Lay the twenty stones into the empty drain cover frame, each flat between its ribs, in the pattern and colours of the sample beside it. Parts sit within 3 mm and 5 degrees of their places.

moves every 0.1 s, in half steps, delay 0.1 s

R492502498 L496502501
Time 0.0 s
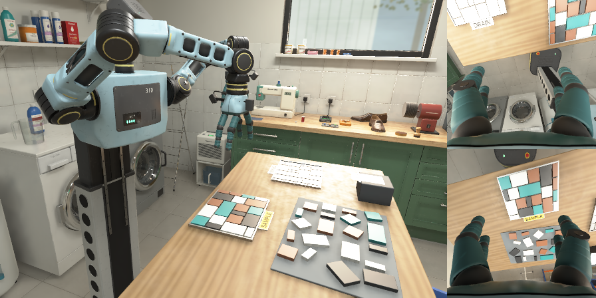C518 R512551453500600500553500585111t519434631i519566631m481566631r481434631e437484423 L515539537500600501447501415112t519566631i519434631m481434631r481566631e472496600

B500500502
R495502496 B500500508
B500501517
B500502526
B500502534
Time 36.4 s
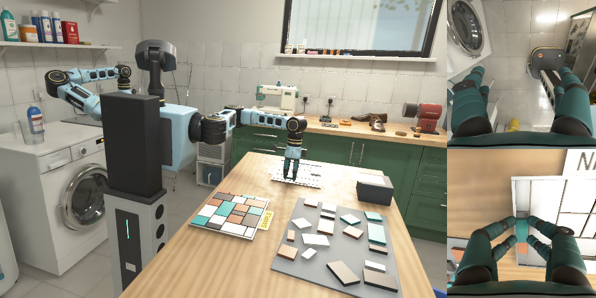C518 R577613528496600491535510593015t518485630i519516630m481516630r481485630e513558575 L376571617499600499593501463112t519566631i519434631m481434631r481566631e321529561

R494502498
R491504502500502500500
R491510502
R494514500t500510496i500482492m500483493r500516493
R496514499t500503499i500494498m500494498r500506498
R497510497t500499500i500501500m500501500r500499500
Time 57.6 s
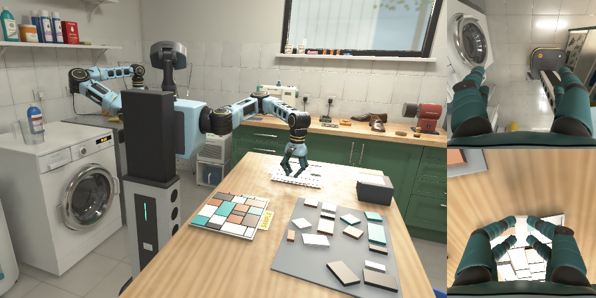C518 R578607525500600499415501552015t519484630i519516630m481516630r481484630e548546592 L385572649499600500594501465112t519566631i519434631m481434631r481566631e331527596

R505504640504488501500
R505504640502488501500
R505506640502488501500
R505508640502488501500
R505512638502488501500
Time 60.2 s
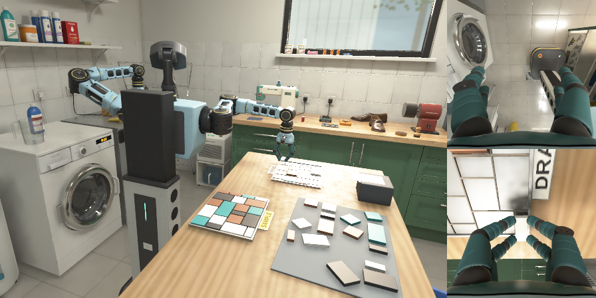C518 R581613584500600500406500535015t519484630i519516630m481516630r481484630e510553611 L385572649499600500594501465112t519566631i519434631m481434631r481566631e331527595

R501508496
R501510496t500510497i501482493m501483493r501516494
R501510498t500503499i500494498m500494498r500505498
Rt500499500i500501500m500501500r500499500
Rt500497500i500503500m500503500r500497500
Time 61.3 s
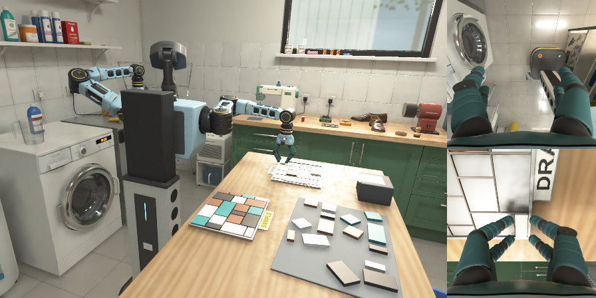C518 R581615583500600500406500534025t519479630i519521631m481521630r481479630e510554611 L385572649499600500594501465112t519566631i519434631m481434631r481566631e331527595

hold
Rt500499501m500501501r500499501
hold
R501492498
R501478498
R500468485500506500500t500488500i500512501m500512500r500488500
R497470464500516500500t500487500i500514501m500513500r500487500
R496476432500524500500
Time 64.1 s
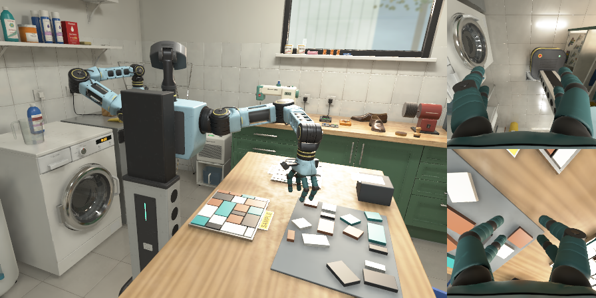C518 R573607475499600501468499595054t519465631i519535632m481535631r481465631e568548553 L385572649499600500594500465112t519566631i519434631m481434631r481566631e331527596

R490506362499530498500
R490506362497532497500
R490508362497532497500
R489508366496532499500
R491510375496530499500
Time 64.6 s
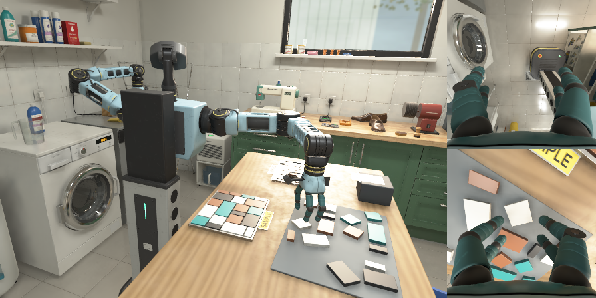C518 R572608446499600501491499600054t519465631i519535632m481535631r481465631e567555524 L385572649499600500594500465112t519566631i519434631m481434631r481566631e331527596

R492512394499528498500
R493512419499526498500
R494512446499520498500
R497508472
hold
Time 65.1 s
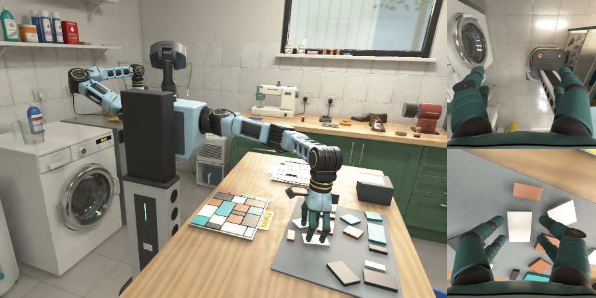C518 R570611427499600501509499600054t519465631i519535632m481535631r481465631e556562502 L385572648499600500594501465112t519566631i519434631m481434631r481566631e331527596

R501502498
hold
hold
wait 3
R499498504
hold
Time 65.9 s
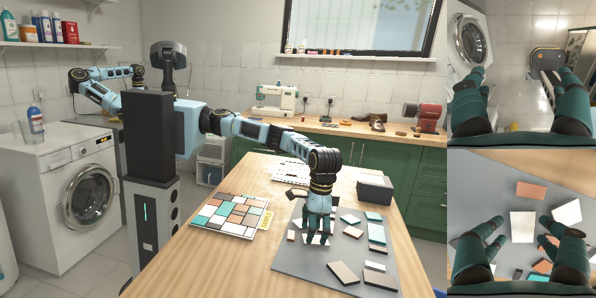C518 R570611426500600500510500599054t519465631i519535632m481535631r481465631e555563500 L385572648499600500594501465112t519566631i519434631m481434631r481566631e331527596

hold
R498498501
hold
hold
R497512503
R497526503
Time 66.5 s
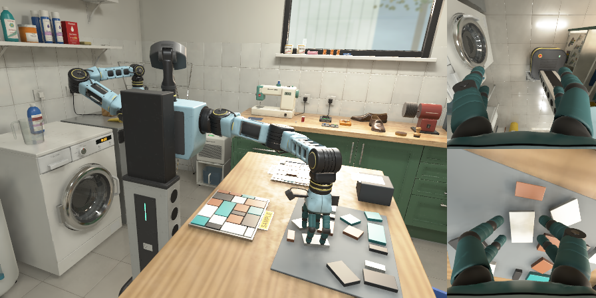C518 R570611426500600500510500599054t519465631i519535632m481535631r481465631e555562501 L385572648499600500594501465112t519566631i519434631m481434631r481566631e331527596

R499532504
R499528502t500505500i500495500m500495500r500505500
R499518502
R499510502t500505500i500495500m500495500r500505500
R499504502t500505500i500495500m500495500r500505500
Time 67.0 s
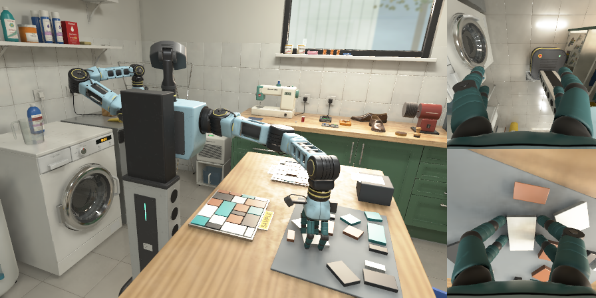C518 R570616426500600500510500599047t519468631i519532632m481532631r481468631e556563501 L385572648499600500594501465112t519566631i519434631m481434631r481566631e331527596

Rt500504499i500493499m500493499r500507499
Rt500511497i500483496m500484496r500517496
Rt500516495i500474492m500475492r500525492
Rt500516495i500474491m500475492r500525492
R500504500t500515496
R500496500
R500480500i500475492
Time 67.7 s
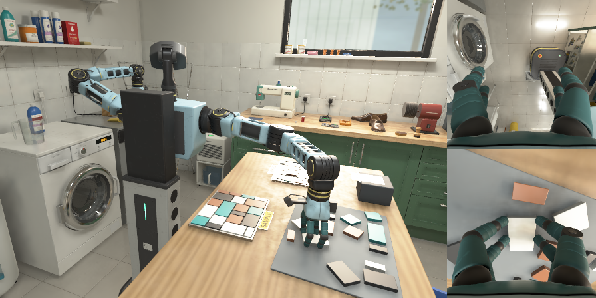C518 R570616427500600500510500599040t519473630i519529631m481528631r481472631e556563501 L385572649499600500594501465112t519566631i519434631m481434631r481566631e331527596

R501466511498502499500
R504462532500504500500
R507466564
R512472592502506501500
R514478616502506499500
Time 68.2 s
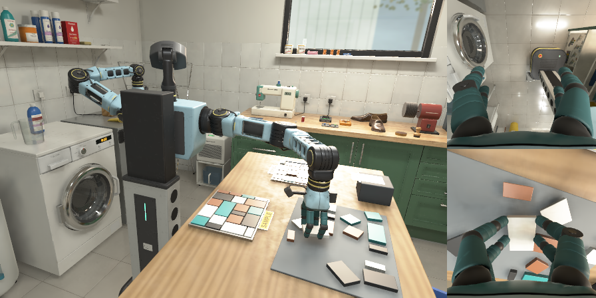C518 R571611433500600500512500599040t519473630i519529631m481528631r481472631e559561506 L385572648499600500594501465112t519566631i519434631m481434631r481566631e331527596

R514482628502506501500
R515484635502506501500
R515486635504506501500
R515490635e511468625
R515492635504504501500
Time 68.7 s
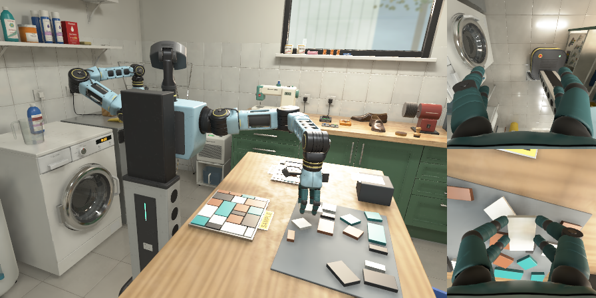C518 R574607459502600500517499599040t519473630i519529631m481528631r481472631e569551533 L385572649499600500594501465112t519566631i519434631m481434631r481566631e331527596

R517492635503506503500
R517494635503506503500
R515494633504506501500
R515496633504506501500
R515496633504506501500
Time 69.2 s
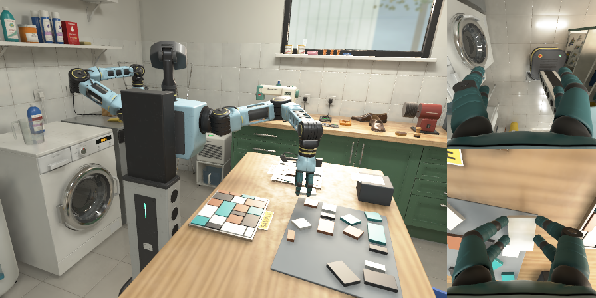C518 R578606488502600501521499598040t519473630i519529631m481528631r481472631e567546560 L385572649499600500594501465112t519566631i519434631m481434631r481566631e331527596

R515498633504506501500
R515500633
R515500633504506501500
R515500633
R515502633504506501500
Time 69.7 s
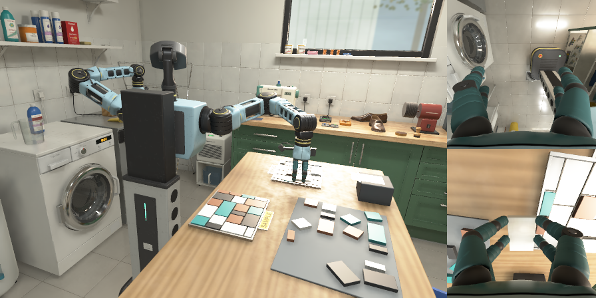C518 R581606516501600502525498597040t519473630i519529631m481528631r481472631e555545583 L385572649499600500594501465112t519566631i519434631m481434631r481566631e331527596

R515504633504506499500
R515504633504506499500
R517506633504506499500
R517506633
R517508633504506501500
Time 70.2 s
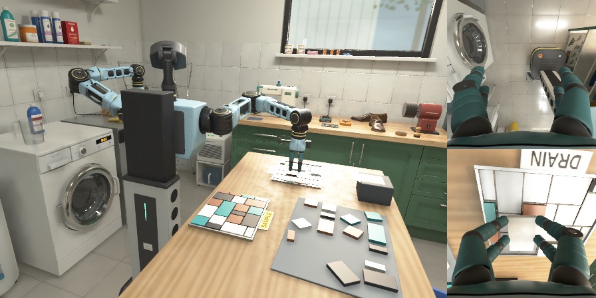C518 R585607544502600503529496596040t519473630i519529631m481528631r481472631e538547600 L385572649499600500594501465112t519566631i519434631m481434631r481566631e331527596

R517510633
R517512627504506499500
R515514618504506499500
R514516601504506499500
R511516580
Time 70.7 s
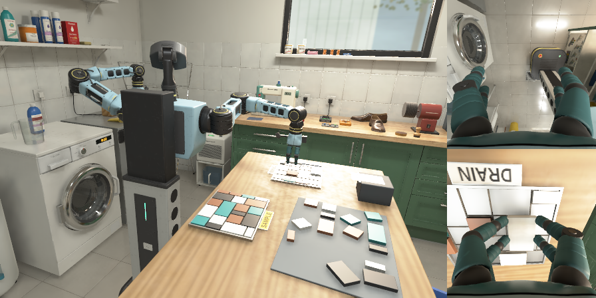C518 R588610571502600504533495594040t519473630i519529631m481528631r481472631e523550607 L385572649499600500594501465112t519566631i519434631m481434631r481566631e331527595

R506516554
R503512528502502499500
hold
R502502501
hold
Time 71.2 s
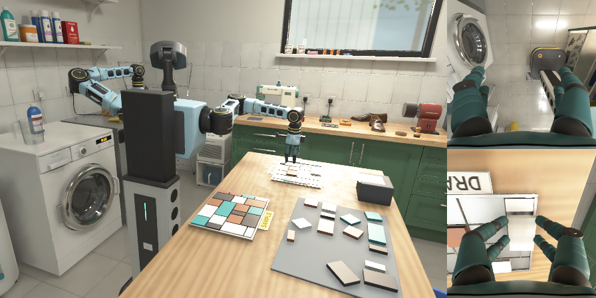C518 R589612580502600505534494594040t519473630i519529631m481528631r481472631e519552609 L385572649499600500594501465112t519566631i519434631m481434631r481566631e331527595

hold
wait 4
R499500496
hold
hold
hold
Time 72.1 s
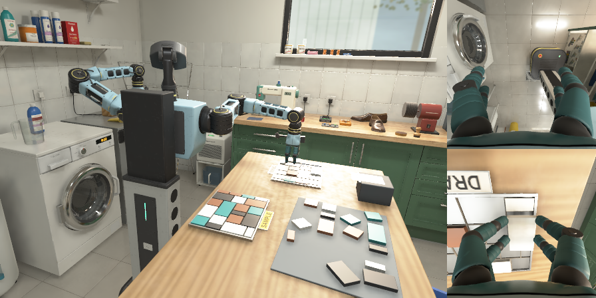C518 R590613580502600506534494594040t519473630i519529631m481528631r481472631e520552609 L385572649499600500594501465112t519566631i519434631m481434631r481566631e331527595

R499500496
R498504493500498500500
R498510493
R497516495t500511497i500480494m500481494r500518495
R499516498t500504500i500493499m500493499r500506499
Rt500499500i500501500m500501500r500499500
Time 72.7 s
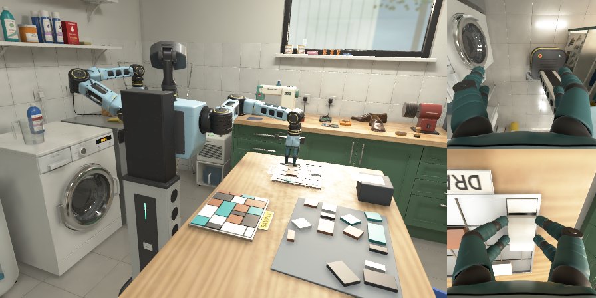C518 R589615579502600506534494594040t519472630i519529631m481528631r481472631e520552609 L385572649499600500594501465112t519566631i519434631m481434631r481566631e331527595

Rt500497500i500503500m500503500r500497500
Rt500495500i500505500m500505500r500495500
Rt500494500i500505500m500506500r500495500
R501496498m500504500
Rt500498500i500502500
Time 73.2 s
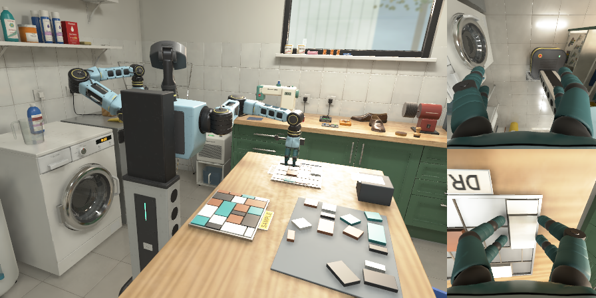C518 R589615579502600506534494594051t519466631i519534631m481534631r481466631e520553609 L385572649499600500594501465112t519566631i519434631m481434631r481566631e331527595

R501498498
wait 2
R499486498
R500472494t500499500
R498464477
R499468452499502502500
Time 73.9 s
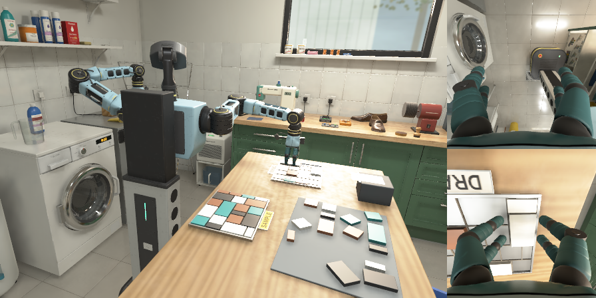C518 R589613579502600506534494594054t519465631i519535631m481535631r481465631e520552609 L385572649499600500594501465112t519566631i519434631m481434631r481566631e331527595

R497474420
R498480394498504501500
R497484377
R497488368498504501500
R495490366498504501500
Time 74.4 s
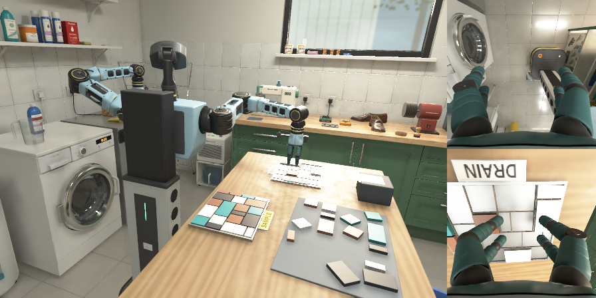C518 R589608563502600505535495593054t519464631i519535631m481535631r481465631e527549606 L385572649499600500594500465112t519566631i519434631m481434631r481566631e331527595

R494494364496504501500
R494496364
R494498364496504501500
R494498364
R495500362496504501500
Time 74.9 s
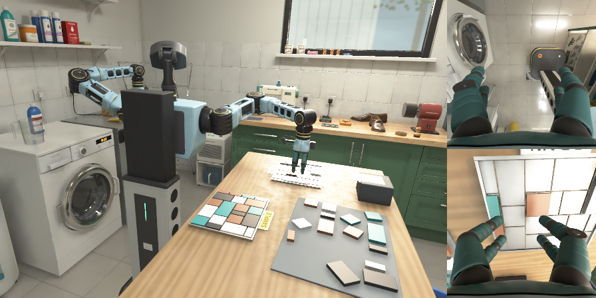C518 R588606534501600504537496593054t519464631i519535631m481535631r481465631e544547595 L385572649499600500594500465112t519566631i519434631m481434631r481566631e331527595

R497502362
R497506362496504501500
R496508364
R494508364
R494510372496502499500
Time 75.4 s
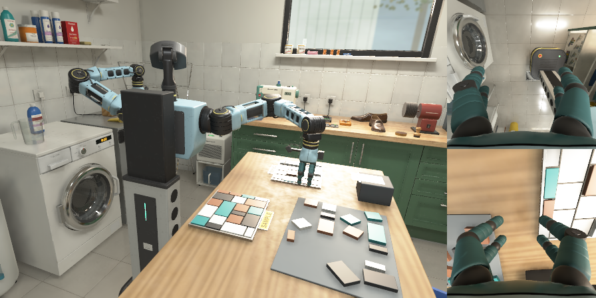C518 R587607506500600502540498592054t519464631i519535631m481535631r481465631e560547576 L385572649499600500594500465112t519566631i519434631m481434631r481566631e331527596

R495512382496504499500
R495514405
R496516431496504499500
R499512460
R500508484
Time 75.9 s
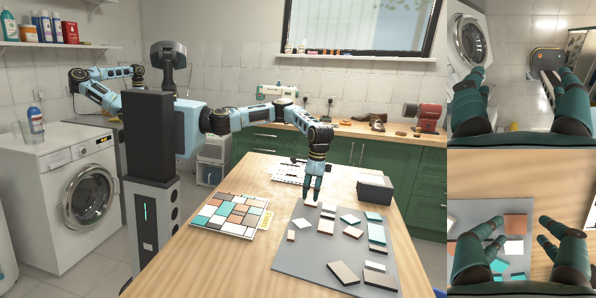C518 R586610483500600501542499591054t519464631i519535631m481535631r481465631e568549556 L385572649499600500594500465112t519566631i519434631m481434631r481566631e331527596

R499504496
hold
hold
hold
R500514500
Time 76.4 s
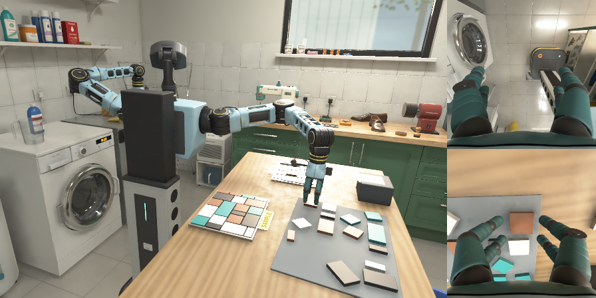C518 R586611481500600500542500591054t519464631i519535631m481535631r481465631e568549555 L385572649499600500594501465112t519566631i519434631m481434631r481566631e331527596

R498526501500502500500
R498532501
R498528499t500505500i500495500m500495500r500505500
R498518499
R498512499i500495500m500495500
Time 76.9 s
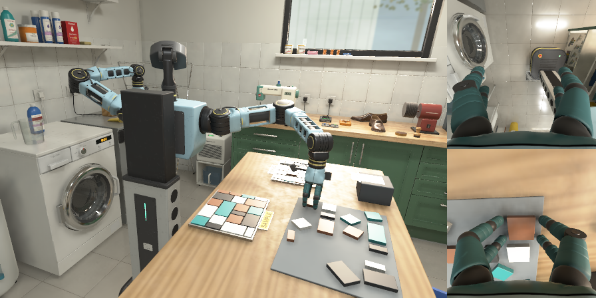C518 R586616481500600500543500590051t519466631i519533631m481533631r481467631e568550554 L385572649499600500594501465112t519566631i519434631m481434631r481566631e331527596

Rt500505500i500495500m500495500r500505500
Rt500502500i500498500m500499500r500501500
Rt500506499i500490498m500490498r500510498
Rt500511497i500481495m500481495r500519495
Rt500516496i500474492m500474492r500525492
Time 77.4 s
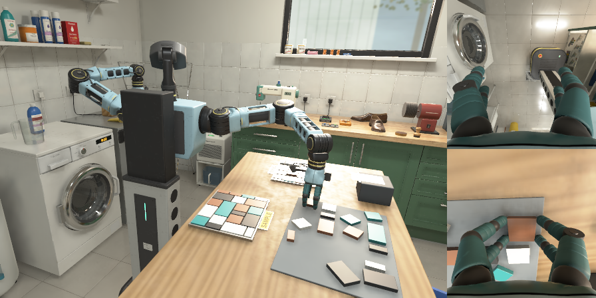C518 R586617481500600500543500590042t519471630i519530631m481530631r481471631e568550554 L385572649499600500594501465112t519566631i519434631m481434631r481566631e331527596

Ri500476493r500524493
R501496498
R501480498
R504464507
R509454529502498499500
R518456557504496499500e488492544
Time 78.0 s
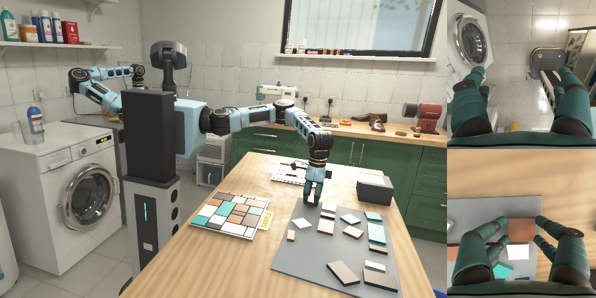C518 R586613482500600500543500590040t519472630i519529630m481528630r481472630e568549555 L385572649499600500594501465112t519566631i519434631m481434631r481566631e331527596

R529464583504496499500e484494560
R538472602504496499500
R541480613505496497500
R542488619507494498500
R543494622507494498500
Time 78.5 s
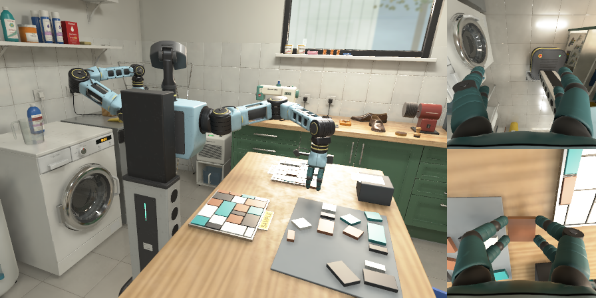C518 R593607501501600503540497591040t519472630i519529630m481528630r481472630e564547568 L385572649499600500594501465112t519566631i519434631m481434631r481566631e331527596

R543500622507494498500
R544506620507496498500
R543512616507496498500
R539516608507496498500
R533520592507496498500
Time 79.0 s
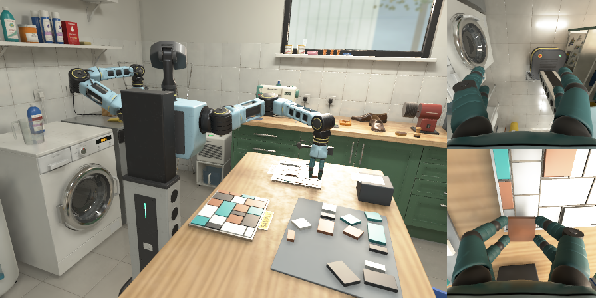C518 R603608527502600506537493593040t519472630i519529630m481528630r481472630e556546582 L385572649499600500594501465112t519566631i519434631m481434631r481566631e331527596

R526524571505496497500
R516522546504496499500
R508516523
R502508507
hold
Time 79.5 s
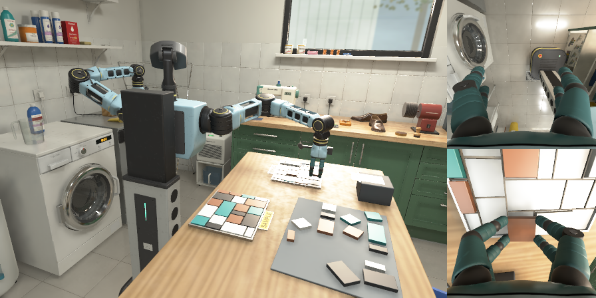C518 R607612539503600509535490593040t519472630i519529630m481528630r481472630e552548587 L385572649499600500594501465112t519566631i519434631m481434631r481566631e331527595

hold
R499500498501500498500
hold
hold
R498502499
R498504499
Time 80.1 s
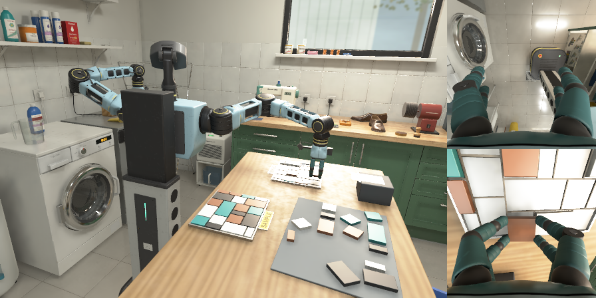C518 R608613539504599510534490593040t519472630i519529630m481528630r481472630e552548587 L385572649499600500594501465112t519566631i519434631m481434631r481566631e331527596

R496508499
R498510499500502500500t500510498i500482496m500482496r500518496
R498510499t500504499i500494499m500494499r500506499
Rt500499500i500501500m500501500r500499500
R499502498t500497500i500503500m500503500r500497500
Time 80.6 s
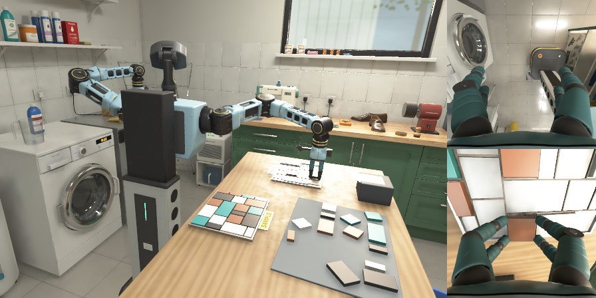C518 R607614539504599509535490593041t519472630i519529630m481529631r481472631e552548588 L385572649499600500594501465112t519566631i519434631m481434631r481566631e331527596

Rt500496500i500504500m500504500r500496500
R499498498
R499496498t500497500m500503500r500497500
Ri500502500r500497500
Rt500498500
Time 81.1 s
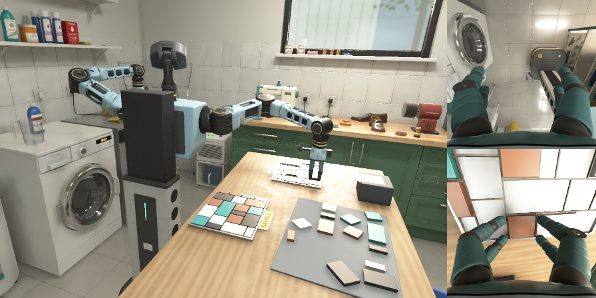C518 R607615539504599509535490593049t519468630i519533630m481533631r481468631e552549588 L385572649499600500594501465112t519566631i519434631m481434631r481566631e331527596

Rt500498501
hold
Ri500501501m500501501
hold
R500492500
R500478500
R499468487500494500500t500503499i500496499m500496499r500504500
R499466466498484499500t500507499i500489498m500489498r500510499
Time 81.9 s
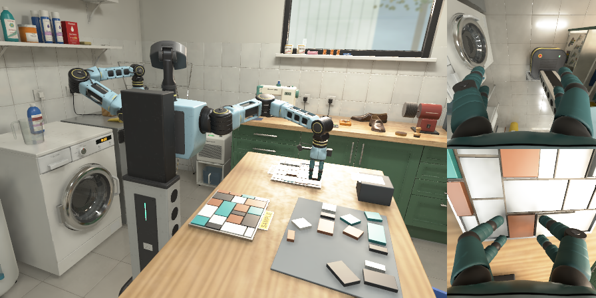C518 R607613539504599509535490593054t519465631i519535631m481535631r481466631e552548588 L385572649499600500594501465112t519566631i519434631m481434631r481566631e331527596

R501472436496474499500t500503500i500495499m500495499r500505500
R505478408496470499500t500499500i500502500m500502500r500498500
R506484388496468499500t500497501i500505501r500495501
R505488375496470499500
R505490369494468498500
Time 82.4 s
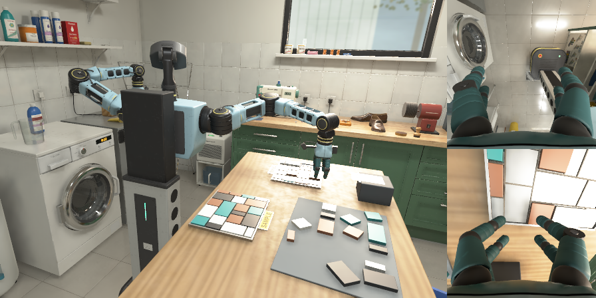C518 R608608528503600508521491597046t519468631i519531630m481530631r481470630e558546580 L385572649499600500594500465112t519566631i519434631m481434631r481566631e331527595

R504492366494468498500
R504496366494468498500r500499500
R503498368494470498500
R503500368494470498500
R504502366494470498500
